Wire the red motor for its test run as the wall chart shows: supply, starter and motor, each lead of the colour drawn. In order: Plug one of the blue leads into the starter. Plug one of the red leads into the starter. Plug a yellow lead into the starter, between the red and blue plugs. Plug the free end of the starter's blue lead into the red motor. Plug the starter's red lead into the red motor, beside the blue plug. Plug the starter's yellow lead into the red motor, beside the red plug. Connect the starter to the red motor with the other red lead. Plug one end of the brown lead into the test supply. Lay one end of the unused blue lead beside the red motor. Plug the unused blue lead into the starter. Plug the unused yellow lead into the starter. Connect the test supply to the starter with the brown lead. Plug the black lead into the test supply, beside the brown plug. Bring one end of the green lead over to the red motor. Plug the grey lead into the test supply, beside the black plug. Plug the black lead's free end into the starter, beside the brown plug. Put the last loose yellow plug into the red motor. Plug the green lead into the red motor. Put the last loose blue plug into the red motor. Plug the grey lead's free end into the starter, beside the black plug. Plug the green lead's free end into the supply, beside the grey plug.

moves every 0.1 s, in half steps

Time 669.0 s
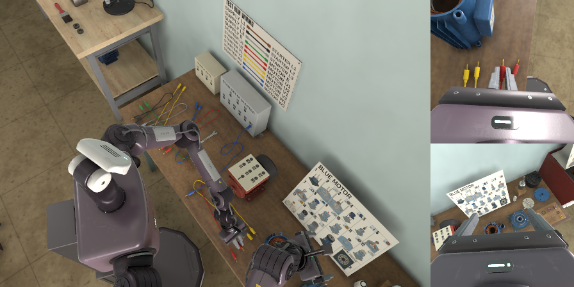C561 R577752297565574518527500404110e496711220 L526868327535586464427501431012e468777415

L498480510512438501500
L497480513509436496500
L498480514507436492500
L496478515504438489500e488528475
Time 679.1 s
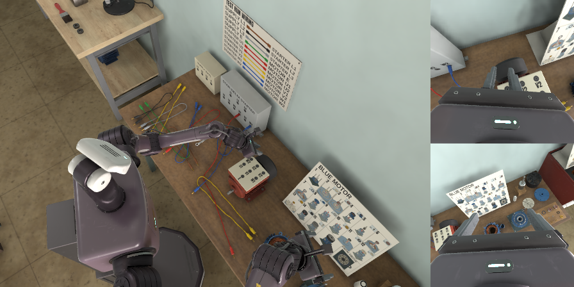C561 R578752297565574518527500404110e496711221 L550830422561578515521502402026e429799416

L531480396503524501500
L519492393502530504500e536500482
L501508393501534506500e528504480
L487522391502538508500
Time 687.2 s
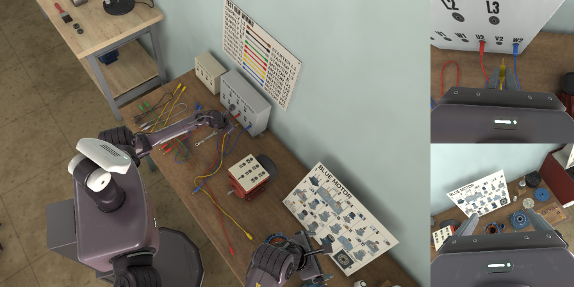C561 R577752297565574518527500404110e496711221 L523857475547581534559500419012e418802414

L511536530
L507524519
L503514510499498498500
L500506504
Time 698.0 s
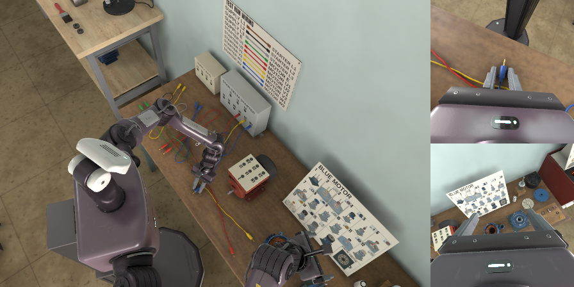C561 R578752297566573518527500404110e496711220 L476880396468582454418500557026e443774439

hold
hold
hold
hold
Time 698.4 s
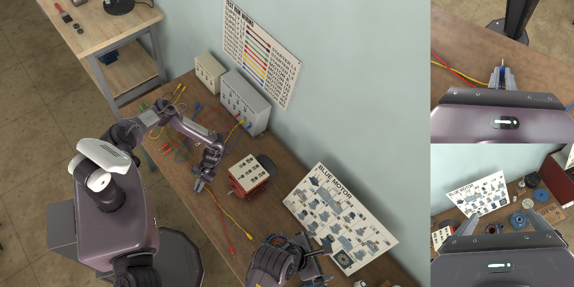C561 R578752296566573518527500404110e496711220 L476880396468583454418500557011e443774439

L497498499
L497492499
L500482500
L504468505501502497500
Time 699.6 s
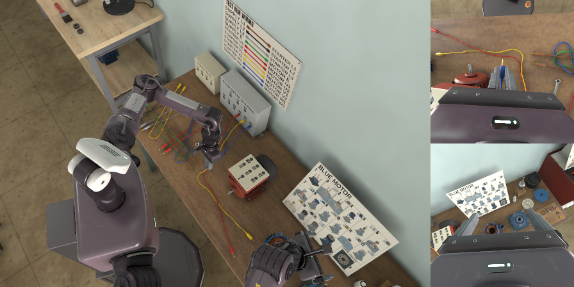C561 R578752297566573518527500404110e496711220 L492841412497597475450520584011e429753452

L555404549524534462500
L559412551524528464500
L565426551525518465500
L579448552528500466500
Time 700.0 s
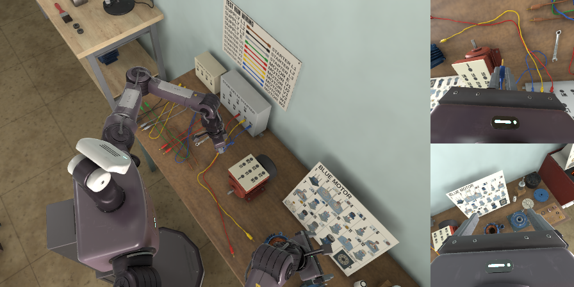C561 R578752297566573518527500404110e496711220 L507823423521597493470514594011e424746455

L591472553525482465500
L601488551522470463500e523504497
L604498540520466459500e530512494
L602498512524474455500e531528491
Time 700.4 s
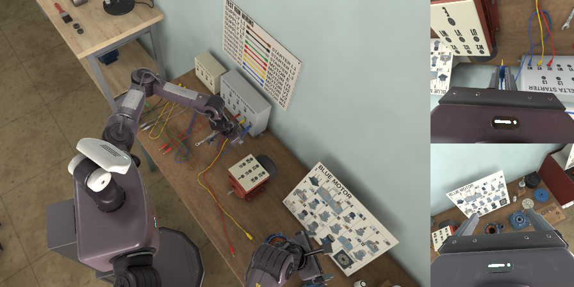C561 R578752297566573518527500404110e496711220 L530821433547587516454509588011e428747454

L590498483528484453500e533534486
L567498458531494458500
L542502444530500465500
L513512445523502475500
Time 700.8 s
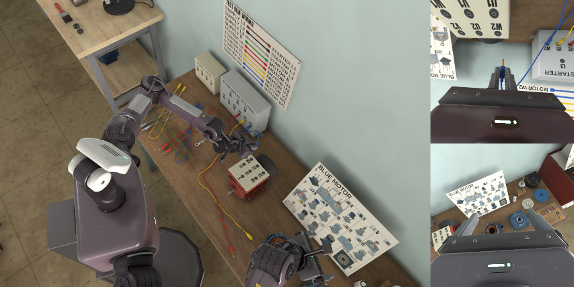C561 R578752296566573518527500404110e496711220 L543821424568565534453503588011e435753451

L490522456515500486500
L481522471507500492500
L483518484
L489510492502502499500
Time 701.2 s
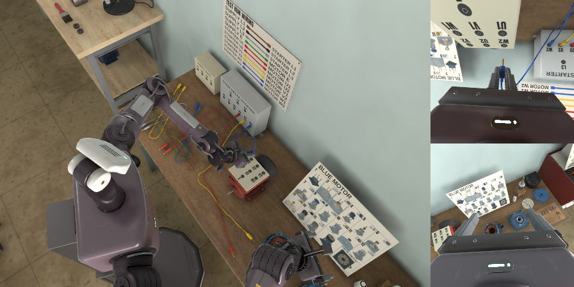C561 R578752297566573518527500404110e496711220 L540825419571559538453500588011e437755450

hold
hold
hold
hold
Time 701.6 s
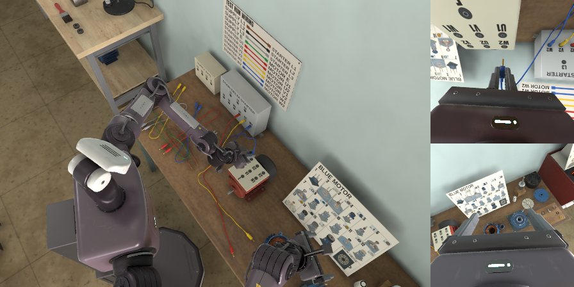C561 R578752297566573518527500404110e496711220 L540825419571559538454500589011e437755450

L497504499501500497500
L496510502502500495500
L496518502
L497524499500500496500
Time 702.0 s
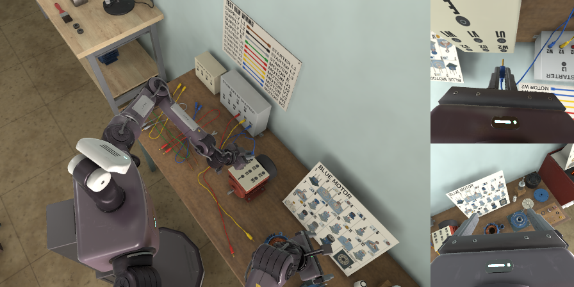C561 R578752297566573518527500404110e496711220 L540829419573557538453500589011e438755450

L497524499
L497520499
L498516501
L497514499
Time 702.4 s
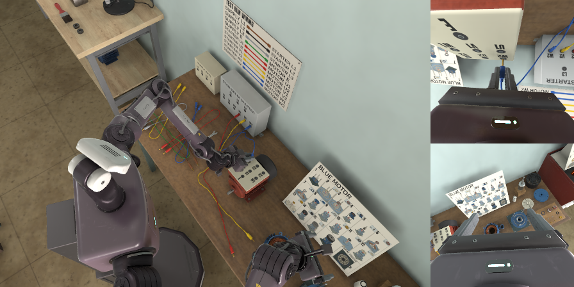C561 R578752297566573518527500404110e496711220 L540833419573556538453501588011e440756449

L497512499
L497508499
L495510503
hold
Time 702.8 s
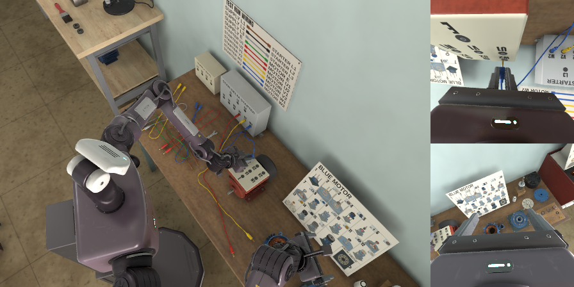C561 R577752296566573518527500404110e496711220 L541833418574555538454501589012e441757448

hold
L493492504
L493476504
L499460503
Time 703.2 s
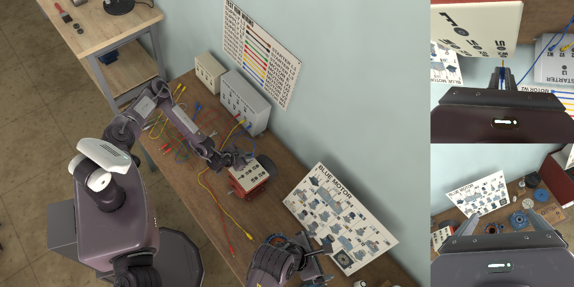C561 R578752297566573518527500404110e496711220 L540830419573556538454501589012e439756449

L497460499
L496474500
L497490499
hold
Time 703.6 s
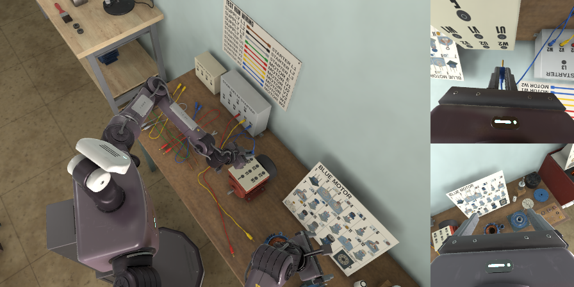C561 R577752296566573518527500404110e496711220 L540826419573556538453501589012e437755450

hold
hold
hold
L497504499502500499500
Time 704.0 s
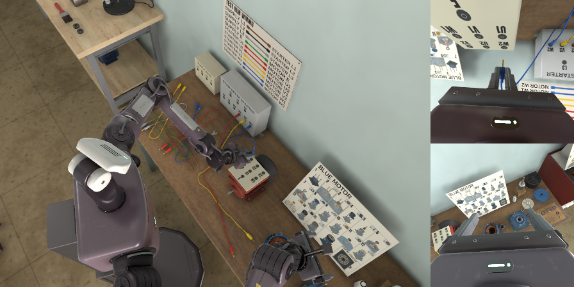C561 R578752297566573518527500404110e496711220 L540826419573556538453501588012e437755450

L497512499504500498500
L497518499
L497524499501500497500
L497524499
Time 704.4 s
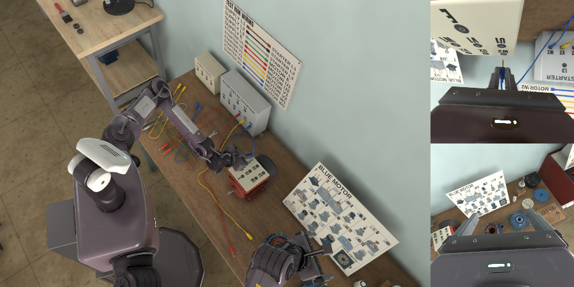C561 R578752296566573518527500404110e496711220 L540830419574555539453500588012e439756449

L497520499
L497518499
L497516499
L497512499
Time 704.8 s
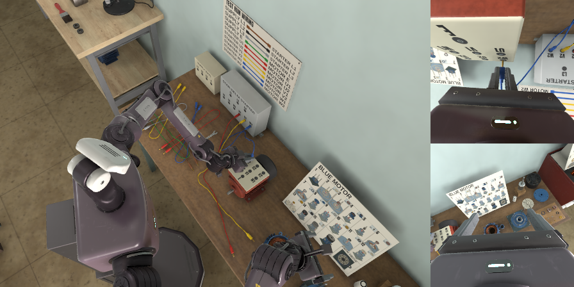C561 R577752296566573518527500404110e496711220 L540834419574554539453500588012e441757448

L497514499
hold
hold
hold
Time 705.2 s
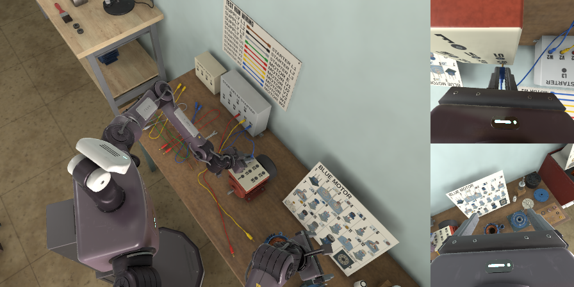C561 R578752297566573518527500404110e496711220 L540836419574555539453500588012e442757448

hold
L497510499
L497524499
L499532498
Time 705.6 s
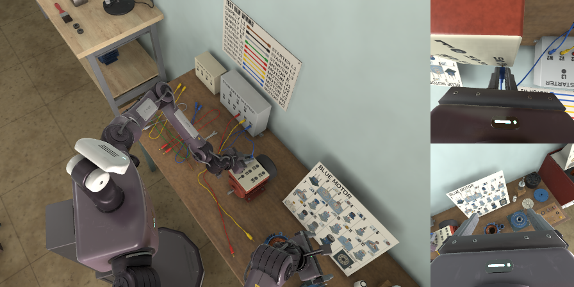C561 R577752296566573518527500404110e496711220 L540837419575553540453500588012e443758447

L499540498
L497534499
L497534499
R506502504500500500500
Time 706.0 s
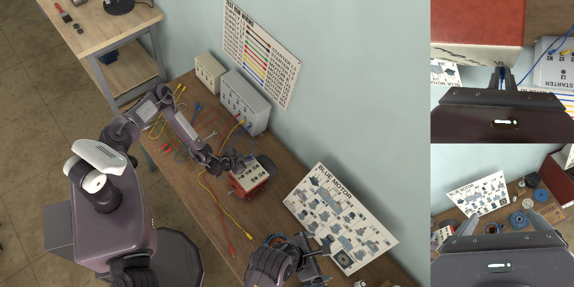C561 R577752296566573518527500404110e497711221 L540838419575552541452500588012e444759446

hold
L497532499
L497524499
L497516499
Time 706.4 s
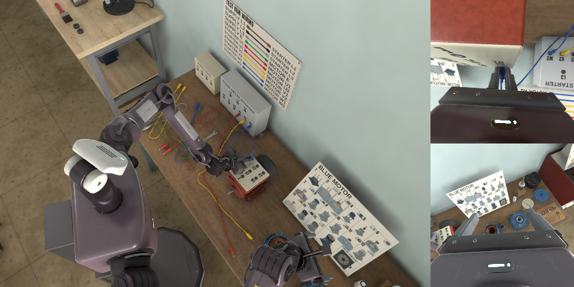C561 R577752296566573518527500404110e496711221 L540838419575552541452500588012e444759446

L497506499
L497498499
L498496496
hold
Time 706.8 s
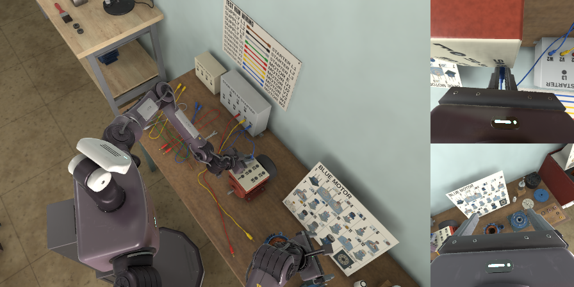C561 R578752297566573518527500404110e496711220 L540838419574555539453500588012e442758447

hold
hold
L496496497500500500512
hold
hold
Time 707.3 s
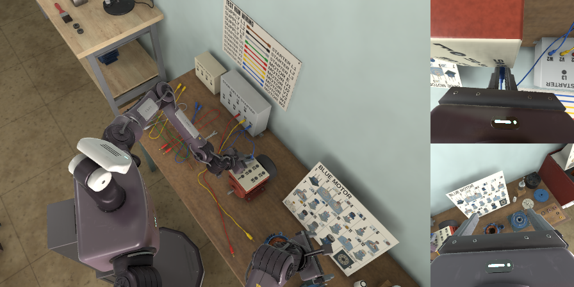C561 R578752297566573518527500404110e496711220 L540838419574555539453500588014e442758447

hold
hold
L498500501
L498500501
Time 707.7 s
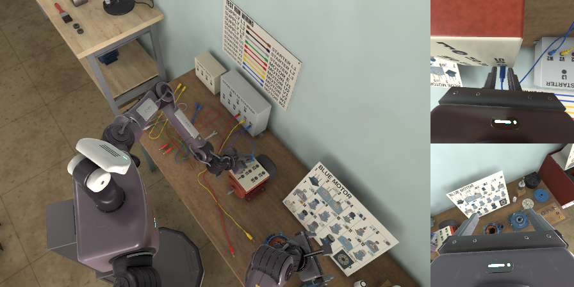C561 R578752296566573518527500404110e496711220 L540837419574555539453500588024e442758447

L495496498e503496501
L487488495e502490504
L480476492
L473466486
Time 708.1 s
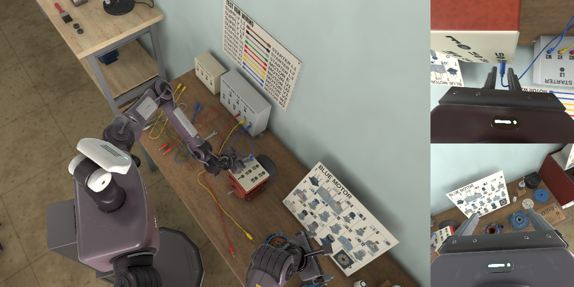C561 R578752297566573518527500404110e496711220 L537834417574555539453500588024e442756448

L470452484496498500500
L471444481489498501500
L475444472479494502500
R500498500 L480452459468492502500
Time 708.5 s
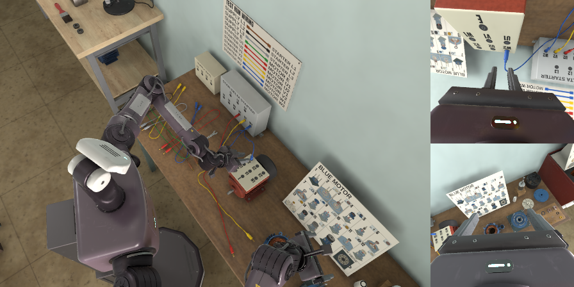C561 R578752296566573518527500404110e496711220 L532822411572560534450510586024e433754451

R502496499 L482474444458488505500
R503496496 L483498428450484507500
R505496496 L481520411441478511500
R505494496 L478534397435474514500e536566460
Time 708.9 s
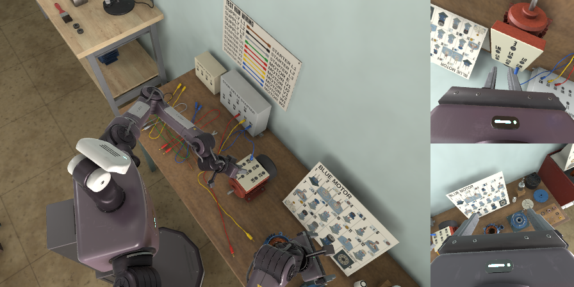C561 R579751296566573518527500404110e496711220 L528823394565575516438539568024e433765447

R504492498 L475540390435472518500
R504492498 L476540387435472521500
R504494498 L476542387435470523500
R502494499 L476542387439468525500
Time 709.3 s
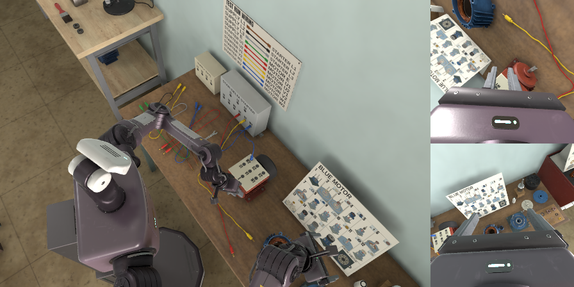C561 R581750296566573518527500404110e496711221 L523832369551585489419552528024e438779437

R502492499 L476540387441468529500
R504492498 L475536390443468533500
R504494498 L475536390443468534500
R504494498 L477538393447470537500
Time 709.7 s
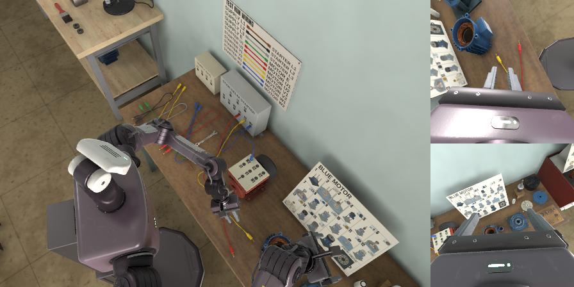C561 R582749295566573518527500404110e497711221 L518841344534586461406531487024e440790425

R504494498 L479544403453474536500
R502494499 L485550418460478533500
R500496500 L491562442471484523500
R498496501 L498570465481490516500
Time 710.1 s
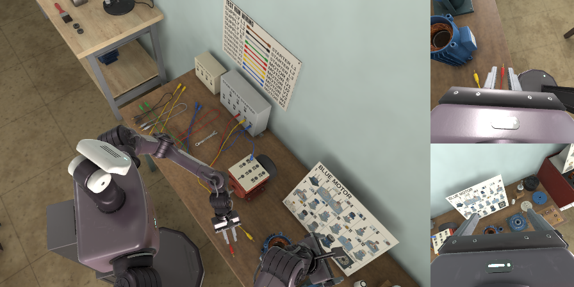C561 R583748294566573518527500404110e497710222 L516854327522579443406503467024e440798414

R497496504 L502570486488496508500
L505562497
L504544503
L501526502
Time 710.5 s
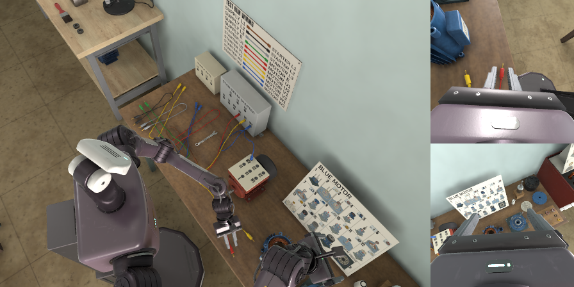C561 R583748295566573518527500404110e497710222 L517866326521578441406500466024e440800409

L498512501
hold
hold
hold
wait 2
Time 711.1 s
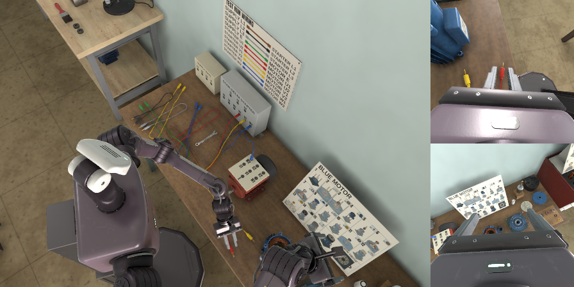C561 R583748295566573518527500404110e497710222 L517867326521578441406500466024e440800409

L498500505
R495498504
hold
hold
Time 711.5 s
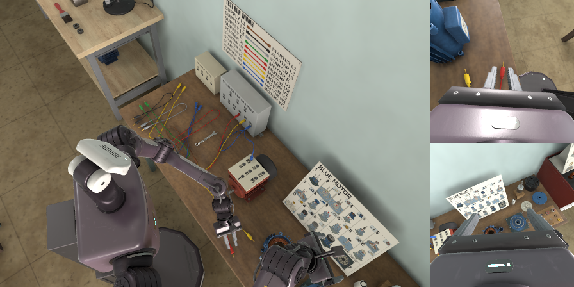C561 R583748295566573518527500404110e497710222 L517867326521578441406500466024e440800409

hold
L497508499
L497522495
L498534492
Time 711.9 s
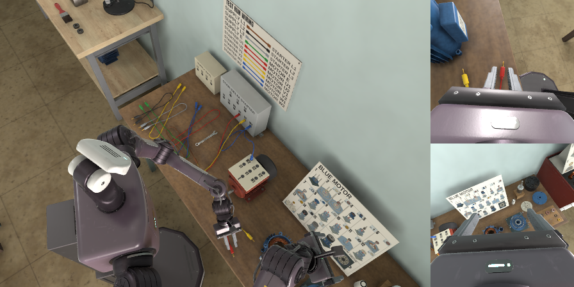C561 R583748295566573518527500404110e497710222 L517871326521578441406500466024e440800408

L498540492
L499536494
L498528496500500500500
L499520498
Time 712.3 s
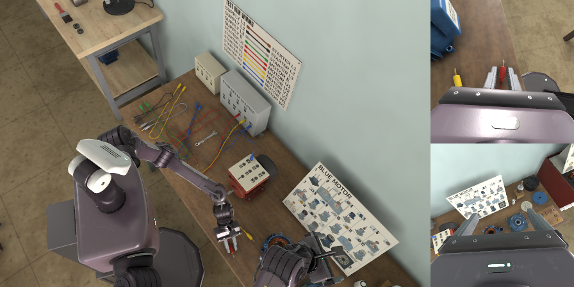C561 R583748295566573518527500404110e497710222 L517878324521578441406500466024e441801404

L497514499
hold
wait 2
L498500501500500500477
hold
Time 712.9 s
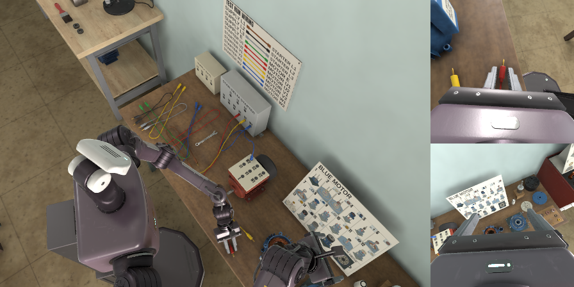C561 R583748295566573518527500404110e497710222 L517880324521578441406500466024e442801404

hold
hold
hold
hold
L498496501
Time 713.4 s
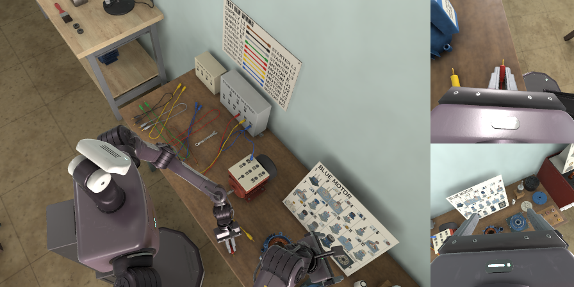C561 R583748295566573518527500404110e497710222 L517880324521578441406500466011e442801404

L497488504
L496476506
L495464512
L491450518499500503500
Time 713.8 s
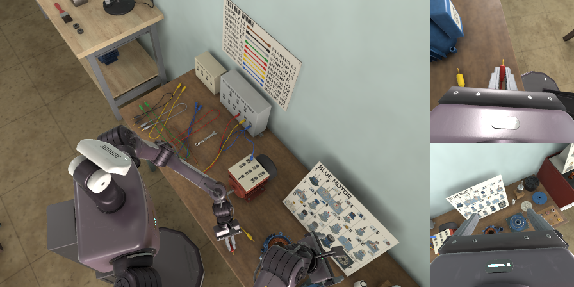C561 R583748295566573518527500404110e497710222 L517873325521578441406500466011e441801406

L485434528497498504500
L480424541497496504500
L475416553498494505500
L470410561498492505500
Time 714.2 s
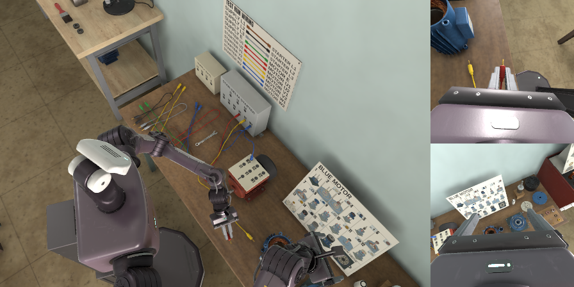C561 R583748295566573518527500404110e497710222 L512856335521578441407496462011e435798415

L467410565498492505500
L466408566496492506500
L466408566497492508500
L466408568497494508500
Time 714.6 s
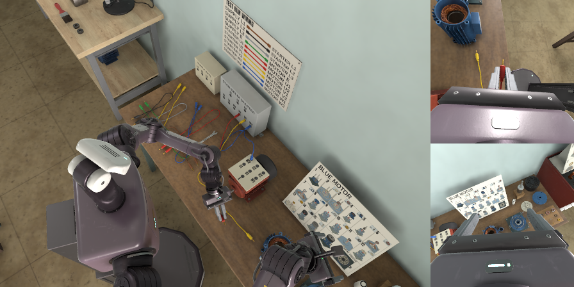C561 R583748295566573518527500404110e497710222 L506838348521578441410492457011e428792428

L468406567496494506500e487436569
L468406567496492506500e486412580
L466408568497492508500e479410571
L472414570500496504500e475412559
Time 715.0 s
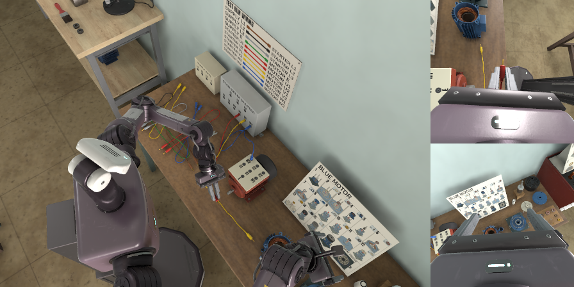C561 R583748295566573518527500404110e497710222 L498816365521578442414487451011e423775444

L482420571504500498500e473412549
L499434579511506490500e477424536
L517452590522514480500e484432526
L537472598531522472500e495452516
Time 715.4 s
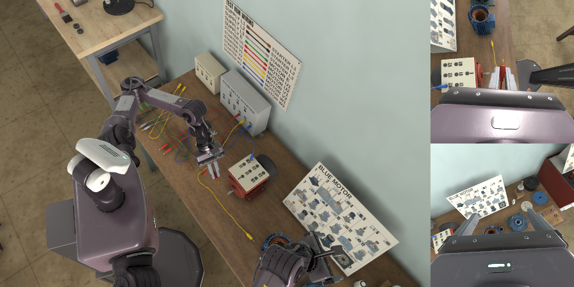C561 R583748295566573518527500404110e497710222 L500803384526582450410503457012e418757452

L550486602539530465500
L556492606545534465500e512478505
L560494609549536465500e513478505
L561494610552538466500
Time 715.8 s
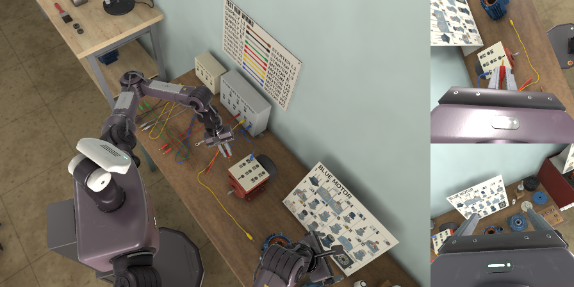C561 R583748295566573518527500404110e497710222 L513802408538588471408537490012e418750454

L560494609554538469500
L560494609556538473500
L562494608557538476500
L563494605558536478500
